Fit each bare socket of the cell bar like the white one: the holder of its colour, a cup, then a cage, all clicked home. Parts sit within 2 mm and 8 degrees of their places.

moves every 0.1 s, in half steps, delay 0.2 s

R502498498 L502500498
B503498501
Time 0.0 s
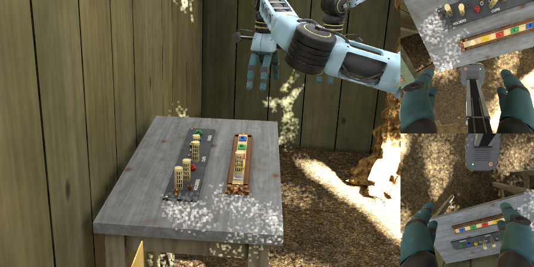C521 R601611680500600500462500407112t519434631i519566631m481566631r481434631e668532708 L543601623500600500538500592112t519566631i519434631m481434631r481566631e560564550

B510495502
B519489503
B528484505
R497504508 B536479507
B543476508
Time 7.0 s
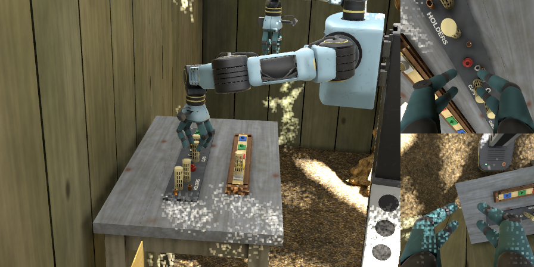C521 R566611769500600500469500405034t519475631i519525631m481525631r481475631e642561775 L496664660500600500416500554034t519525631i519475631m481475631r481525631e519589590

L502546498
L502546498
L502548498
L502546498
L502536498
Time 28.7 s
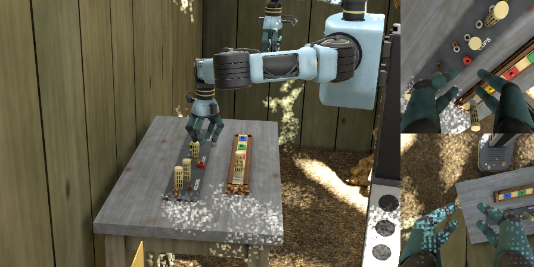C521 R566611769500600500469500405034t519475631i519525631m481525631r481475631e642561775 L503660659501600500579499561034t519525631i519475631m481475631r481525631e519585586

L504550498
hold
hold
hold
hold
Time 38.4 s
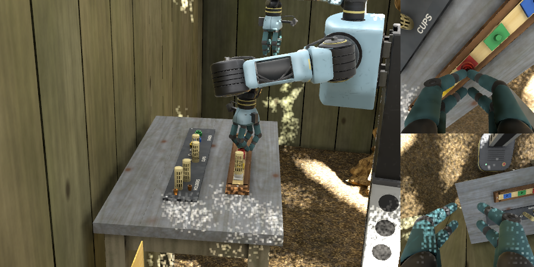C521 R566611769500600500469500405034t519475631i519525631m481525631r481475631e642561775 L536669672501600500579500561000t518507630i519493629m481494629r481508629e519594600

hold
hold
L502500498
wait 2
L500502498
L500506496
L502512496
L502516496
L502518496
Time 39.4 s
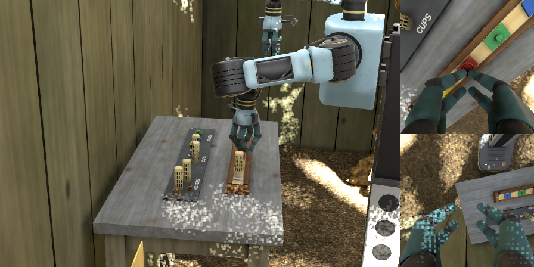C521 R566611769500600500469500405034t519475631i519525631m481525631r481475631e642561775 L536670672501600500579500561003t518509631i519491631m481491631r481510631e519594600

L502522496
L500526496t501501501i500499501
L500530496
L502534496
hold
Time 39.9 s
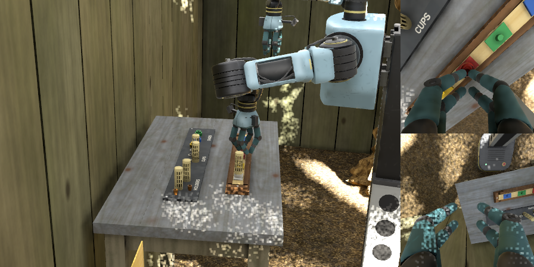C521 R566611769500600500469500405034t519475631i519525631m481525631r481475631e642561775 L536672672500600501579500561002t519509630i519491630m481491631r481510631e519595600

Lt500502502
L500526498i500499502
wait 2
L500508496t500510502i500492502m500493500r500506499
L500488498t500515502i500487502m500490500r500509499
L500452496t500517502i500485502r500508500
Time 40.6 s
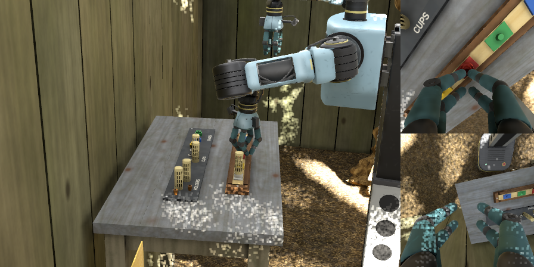C521 R567611769500600500469500405034t519475631i519525631m481525631r481475631e642561775 L537672672499600502579500561002t519508630i519490630m481491631r481510631e519596600

L497412494498498498500i500487502
L494382482t500501499i500498499
L487374469500496500500t500496499i500502499
L474384452t500495499i500504499r500501500
L458404435e506448427
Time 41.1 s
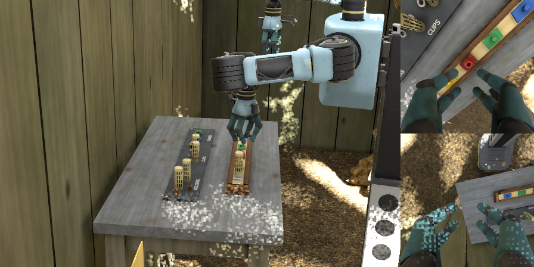C521 R566611769500600500469500405034t519475631i519525631m481525631r481475631e642561775 L535656670500600500579500562028t519522631i519478632m481481631r481518631e518588596

L442438417498496500500e516462410
L433468401e525476399
L428486392498496500500
L424494386500496500500
L422498384500496500500
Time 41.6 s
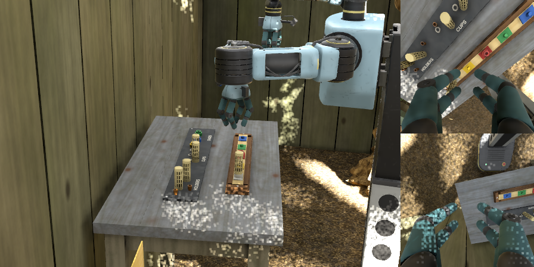C521 R566611769500600500469500405034t519475631i519525631m481525631r481475631e642561775 L525644657500600500577500563023t519520631i519481631m481481631r481519631e520581582

L421500382498496500500
L421502382498496500500
L422504384498496500500
L428520394498496502500
L435544405498496502500
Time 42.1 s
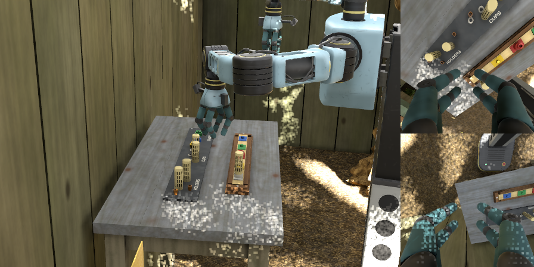C521 R566611769500600500469500405034t519475631i519525631m481525631r481475631e642561775 L508643633500600501576499565023t519520631i519481631m481481631r481519631e530581562

L449576424498496502500
L463604445e507524493
L479620468e497528506
L491620485e489530515
L500602496e487528517
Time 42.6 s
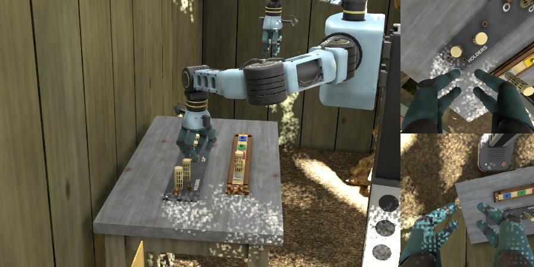C521 R566611769500600500469500405034t519475631i519525631m481525631r481475631e642561775 L496659617500600500574500567023t519520631i519481631m481481631r481519631e536585554

L502578500e489522515
L504546500
L504522500
hold
L502502500
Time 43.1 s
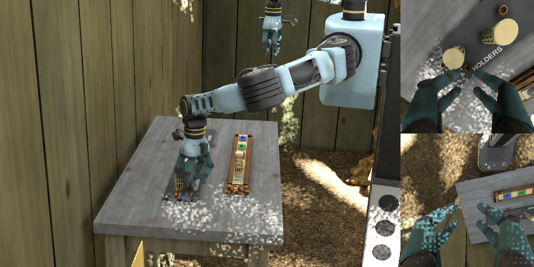C521 R566611769500600500469500405034t519475631i519525631m481525631r481475631e642561775 L496674616500600500574500567023t519520631i519481631m481481631r481519631e534589556

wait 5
L502498500
hold
hold
L500506500
L500514500
L500520500
L502524500
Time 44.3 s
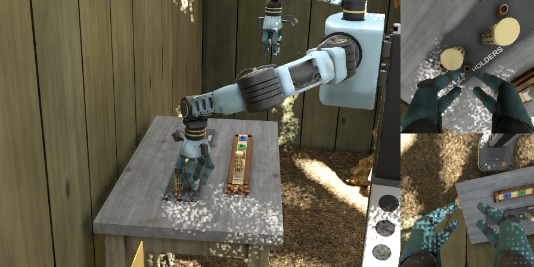C521 R566611769500600500469500405034t519475631i519525631m481525631r481475631e642561775 L496675616500600500574500567023t519520631i519481631m481481631r481519631e534590557

L502522500
L502518500502498500500
hold
hold
L502502500500500500500
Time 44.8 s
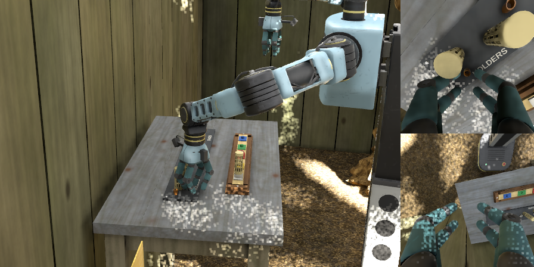C521 R566611769500600500469500405034t519475631i519525631m481525631r481475631e642561775 L496679616500600500574500568023t519520631i519481631m481481631r481519631e533591558

hold
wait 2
L502498498t500495500i500505500m500505500r500495500
hold
Lt500495500i500505500r500495500
Lt500495500i500505500m500505500r500495500
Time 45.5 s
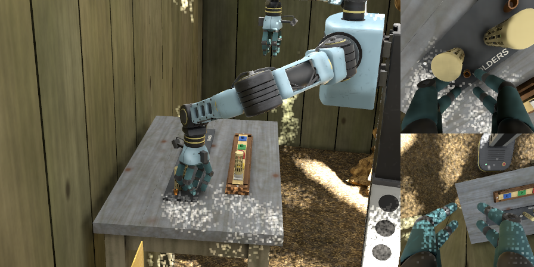C521 R566611769500600500469500405034t519475631i519525631m481525631r481475631e642561775 L496680616500600500573500568019t519517631i519482631m481482631r481517631e533592558

Lt500495500i500505500m500504500r500495500
Lt500495500i500505500m500504500r500495500
Lt500500499i500500499m500505500r500495500
Lt500501499i500500499r500495500
Lm500505500r500495500
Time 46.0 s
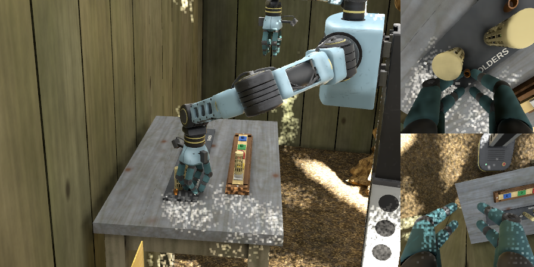C521 R566611769500600500469500405034t519475631i519525631m481525631r481475631e642561775 L496679616500600500573500568009t519512632i519487632m481489631r481510631e533592558

Lm500505500r500496500
Lt500499500i500502499m500501499r500498499
Lt500496499i500507498m500505497r500494497
Lt500495498i500509497m500507496r500492496
Lt500495498
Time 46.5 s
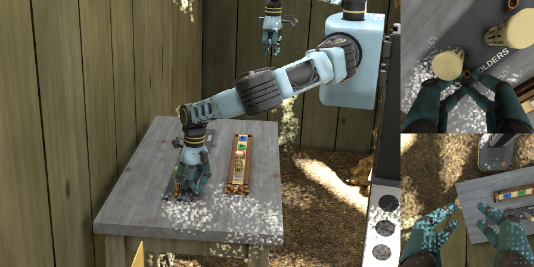C521 R566611769500600500469500405034t519475631i519525631m481525631r481475631e642561775 L496679616500600500573500568011t519513631i519486631m481492631r481506631e533592558

Lt500495498
hold
hold
L502482500t500498500i500504499m500504499r500496499
L502462500
L502430500
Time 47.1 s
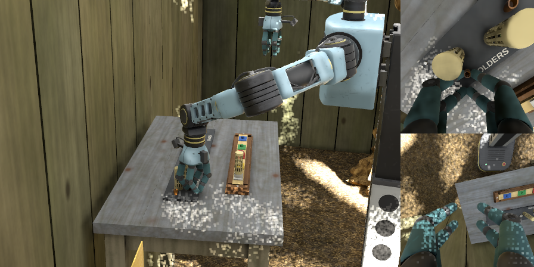C521 R566611769500600500469500405034t519475631i519525631m481525631r481475631e642561775 L496679616500600500573500568008t519512630i519488631m481493630r481505631e533592558

L502404498t500497499r500496498
L504392502
L511392511
L527412536t500496499i500506498m500506498r500494498
L548436562t500495498m500506497r500493497
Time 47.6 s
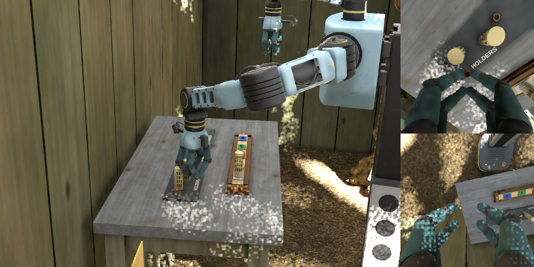C521 R566611769500600500469500405034t519475631i519525631m481525631r481475631e642561775 L496663617499600501573500568009t519512631i519488631m481493631r481506631e536586554

L564462589i500508497m500507497e465488539
L573480602t500495498m500508497r500492496e457492554
L580492609i500509497e452500566
L582498611e450500575
L584500611502500500500i500508497m500507497r500493497
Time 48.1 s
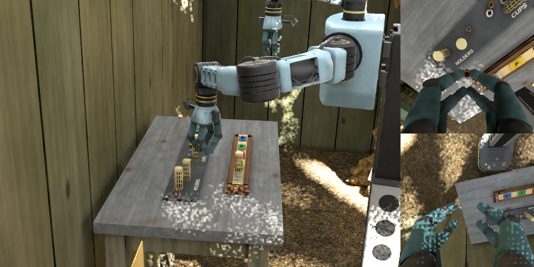C521 R566611769500600500469500405034t519475631i519525631m481525631r481475631e642561775 L506653632499600500573500568008t519511631i519488631m481493631r481505631e530584562

L582500609m500508496r500492496
L582498609
L582500609
L577508602
L568524592
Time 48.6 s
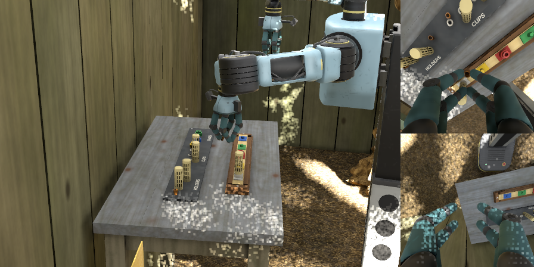C521 R566611769500600500469500405034t519475631i519525631m481525631r481475631e642561775 L521653652499600500573501568008t519511631i519488631m481493631r481505631e522585577

L555552573504500500500
L541574553
L527580532
L515568515
L506544503
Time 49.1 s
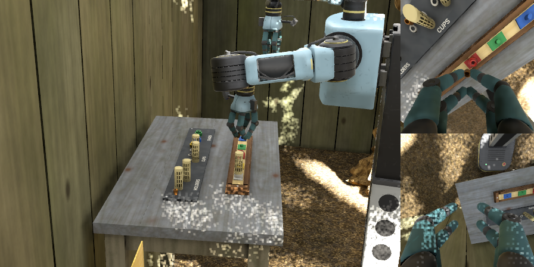C521 R566611769500600500469500405034t519475631i519525631m481525631r481475631e642561775 L535661672499600500573500568008t519511631i519488631m481493631r481505631e519592599

hold
hold
hold
hold
hold
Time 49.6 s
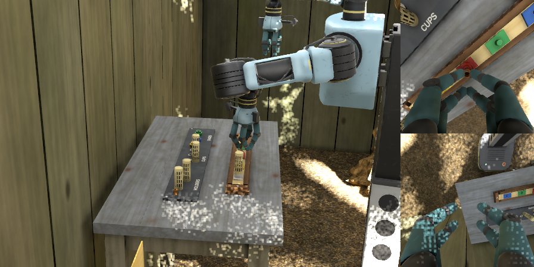C521 R566611769500600500469500405034t519475631i519525631m481525631r481475631e642561775 L536669673499600501573499568008t519511631i519488631m481493631r481505631e519595600

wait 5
L502502496498500500500
L501506494496500498500
L501508494494500499500
L502510496
L502510498
L502510498
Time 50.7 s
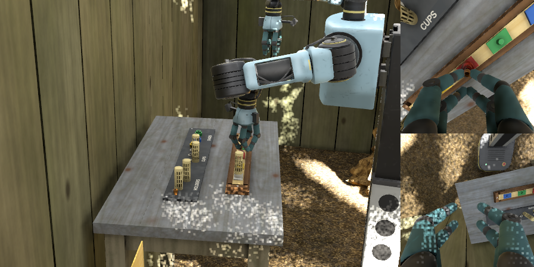C521 R566611769500600500469500405034t519475631i519525631m481525631r481475631e642561775 L536670672500600499573501568008t519511631i519488631m481493631r481505631e519596601

L502508496
L502508496
hold
Lt500497499i500506498m500505498r500495498
Lm500504498
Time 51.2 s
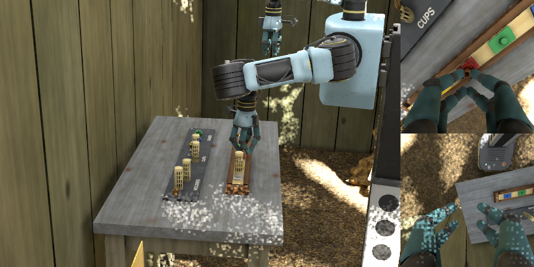C521 R566611769500600500469500405034t519475631i519525631m481525631r481475631e642561775 L537672672500600498573501568008t519511631i519488631m481493631r481505631e519596601

Li500505498
Lt500497499
hold
Lt500499500i500503499m500502499r500498499
Lt500499500i500501500m500500501r500501500
Lt500502500i500498500m500498500r500502500
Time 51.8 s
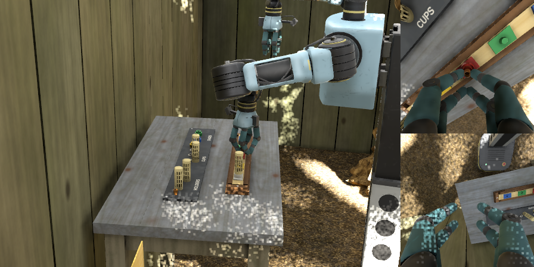C521 R566611769500600500469500405034t519475631i519525631m481525631r481475631e642561775 L537672672500600498573501568008t519512631i519488631m481493631r481505631e519596601

Lt500504500i500495500m500496500r500504500
hold
Lt500503500i500497500r500503500
Lt500499500i500500499m500495500r500507500
Lt500499500i500501500
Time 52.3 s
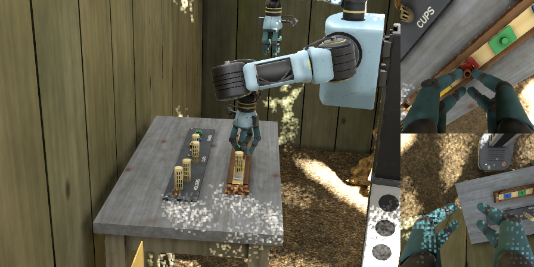C521 R566611769500600500469500405034t519475631i519525631m481525631r481475631e642561775 L537672672500600498573501568016t519516631i519484631m481489631r481509631e519596601

hold
hold
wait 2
L502496498
L502490498502500502500
L502484498
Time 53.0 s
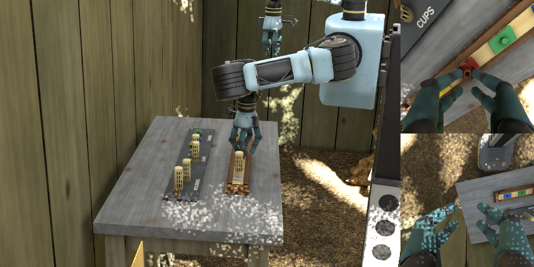C521 R566611769500600500469500405034t519475631i519525631m481525631r481475631e642561775 L537672672500600498573501568015t519515631i519484631m481485631r481516631e519596601

L502480496
L500482496502500500500
L502486496
L502490498
hold
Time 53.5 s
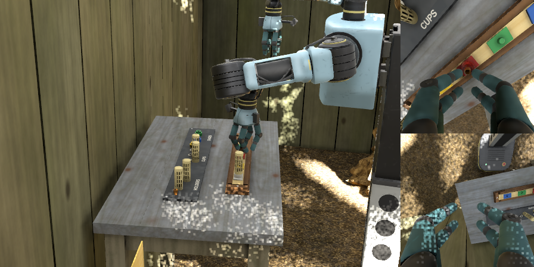C521 R566611769500600500469500405034t519475631i519525631m481525631r481475631e642561775 L537669672499600499573501568015t519515631i519484631m481485631r481516631e519595600

hold
hold
L502500498t500495500i500505500m500505500r500495500
L502502498
Lt500495500i500505500r500495500
L502502498t500495500i500505500m500505500r500495500
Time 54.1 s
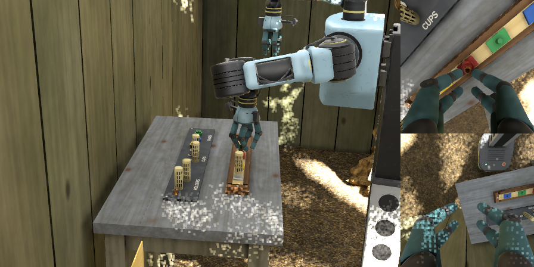C521 R566611769500600500469500405034t519475631i519525631m481525631r481475631e642561775 L537668672500600500573500568014t519514631i519485631m481485631r481515631e519595600

L502502498t500495500i500505500m500505500r500495500
L502502498t500495500i500505500m500505500r500495500
L502506498t500498500i500503500m500503500
L502510498t500496498i500507497m500506497r500494497
L502514498t500491496i500514494m500513494r500487494
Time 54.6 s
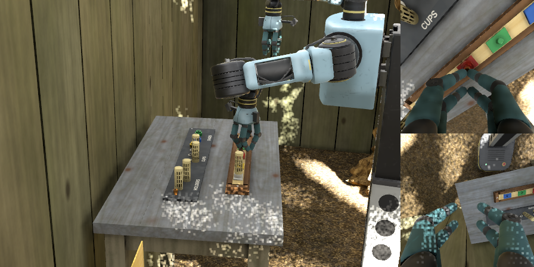C521 R566611769500600500469500405034t519475631i519525631m481525631r481475631e642561775 L537669672500600500573500568000t519506631i519492631m481493631r481507631e519595600

L502518498t500487493i500520489m500519489r500480489
L502522498m500519490
L502524498
L500524496
L500524496
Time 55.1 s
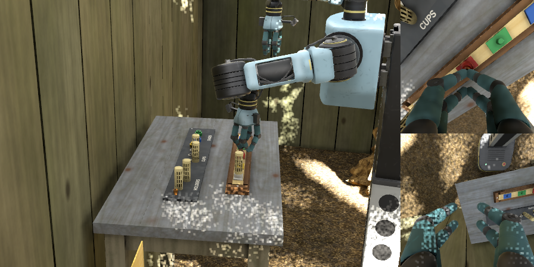C521 R566611769500600500469500405034t519475631i519525631m481525631r481475631e642561775 L537670673499600501574500568000t519505630i519494630m481495630r481505631e519596600

hold
hold
R498498498 L500504498t500491496i500516493m500515492r500485492
L500484496t500503499i500503498m500501497r500499497
L499448492t500516501i500487501m500486500r500514500
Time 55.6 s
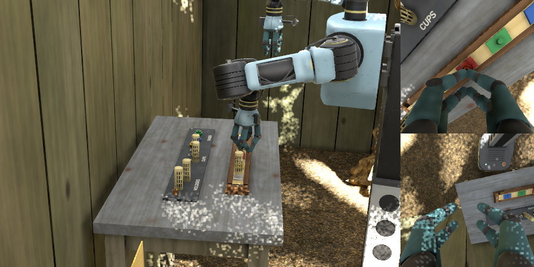C521 R566611769500600500469500405034t519475631i519525631m481525631r481475631e642561776 L537670673498600501574501568000t519505630i519493630m481495630r481505631e519596600

L496410482t500520501i500481501m500480500r500520500
L493388461m500482501r500518501e494436456
R506496495 L486386437e500438436
L477396416e508440409
L469410398
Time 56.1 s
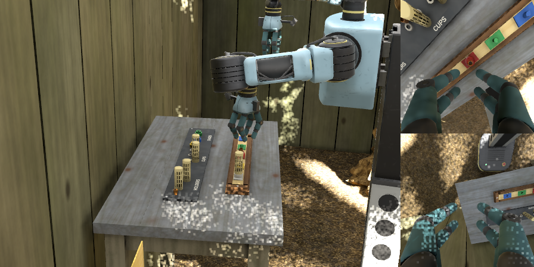C521 R566611769500600500469500405034t519475631i519525631m481525631r481475631e642561775 L535654668499600500573500568032t519524631i519476631m481476631r481524631e518587594

L464426387
L463438377
L463452371
L462464367
L462476365
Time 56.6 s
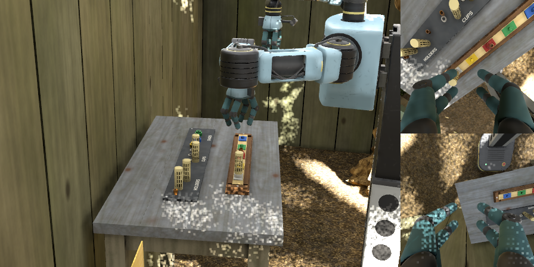C521 R566611769500600500469500405034t519475631i519525631m481525631r481475631e642562775 L529640648500600501573500568035t519525631i519475631m481475631r481525631e523581574

L460486363
L460494363
L460500361
L460504361
L460510361
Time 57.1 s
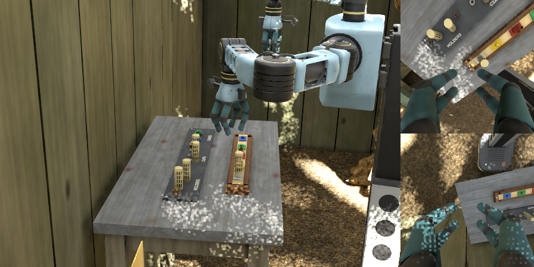C521 R566611769500600500469500405034t519475631i519525631m481525631r481475631e642562775 L519636619500600501574499568035t519525631i519475631m481475631r481525631e545581546

L462514367
L465520377
L473524400
L480526428
L488520457
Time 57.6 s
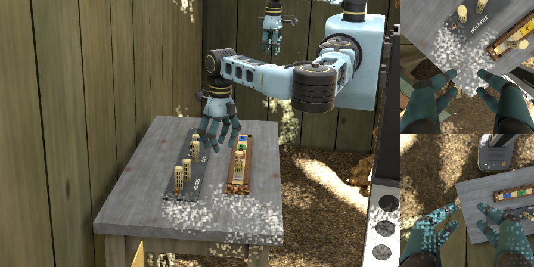C521 R566611769500600500469500405034t519475631i519525631m481525631r481475631e642562775 L511639593500600501574499568035t519525631i519475631m481475631r481525631e562582536

L496512478
hold
hold
hold
hold
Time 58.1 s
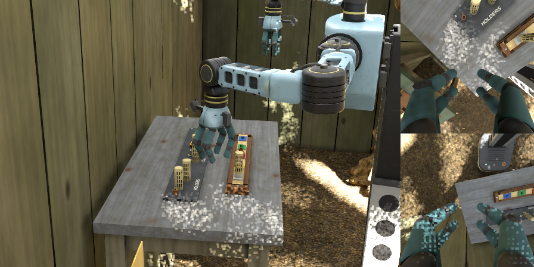C521 R566611769500600500469500405034t519475631i519525631m481525631r481475631e642562775 L509642588500600500574500568035t519525631i519475631m481475631r481525631e565583535

hold
hold
R502500500 L502498502
hold
hold
L502500500
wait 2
R502500500
R500502502498496502500
R496508504494486505500
R493518509489476507500
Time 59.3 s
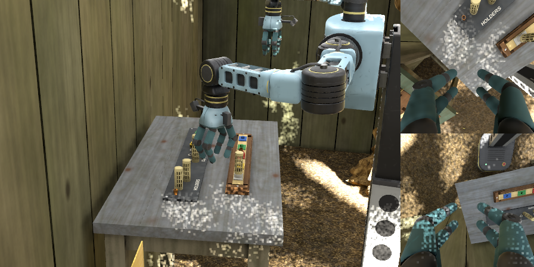C521 R566611769500600500469500405034t519475631i519525631m481525631r481475631e642562775 L509642588500600500574500568035t519525631i519475631m481475631r481525631e565583535

R485528509483464510500
R477540508479450514500e493558517
R468550503478436520500e486578519
R455560494476422526500
R442570481477408530500
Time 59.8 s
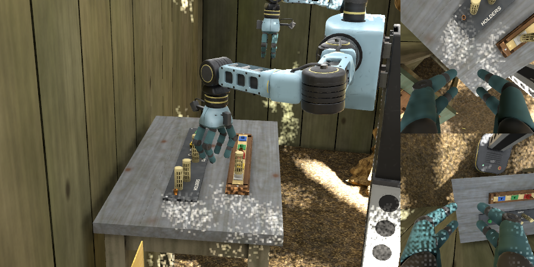C521 R562616770495599489492488401034t519475631i519525631m481525631r481475631e641571778 L509641588500600500573500568035t519525631i519475631m481475631r481525631e565582535

R427576464477396536500e439598513
R413580445482384542500e420594507
R401578424486372547500e404580500
R393574405492362551500e383570492
R390566387499354554500e370554483
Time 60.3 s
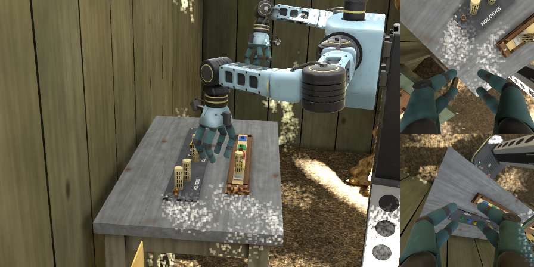C521 R550629766488594468553478418034t519475631i519525631m481525631r481475631e633587780 L509641588500600500573500568035t519525631i519475631m481475631r481525631e565582535

R391558375505348556500e359538472
R394548371513346555500e354516463
R403538376519344555500e357496454
R412528385525348552500e365478448
R421520401528352546500e376460443
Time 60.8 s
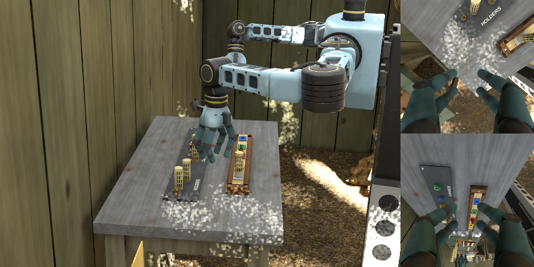C521 R528643744496590457599507507034t519475631i519525631m481525631r481475631e606599777 L509641588500600500573500568035t519525631i519475631m481475631r481525631e565582535

R431512418532362539500e390454439
R440506437535372533500e406446440
R448498454535386527500e423446443
R453494472534402521500e435446445
R462490483529420515500e452456454
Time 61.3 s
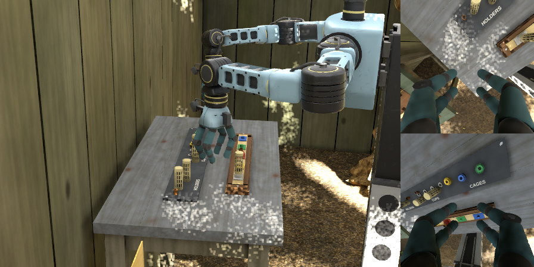C521 R511648724504597476539520590034t519475631i519525631m481525631r481475631e580592766 L509642588500600500573500568035t519525631i519475631m481475631r481525631e565582535

R471490491525438512500e465464463
R482492496517458507500e476474474
R490494499510476505500e484484483
R496496502504490502500e493492493
R500498502
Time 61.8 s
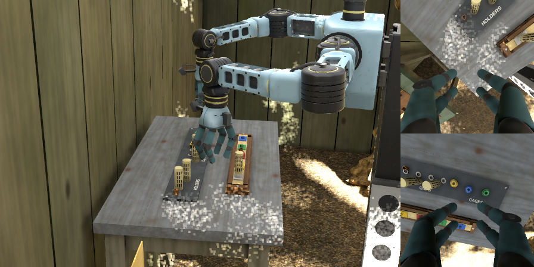C521 R503647720501600499481501598034t519475631i519525631m481525631r481475631e570582756 L509642588500600500573500568035t519525631i519475631m481475631r481525631e565582535

hold
hold
R504510502
R504526502
R504556502
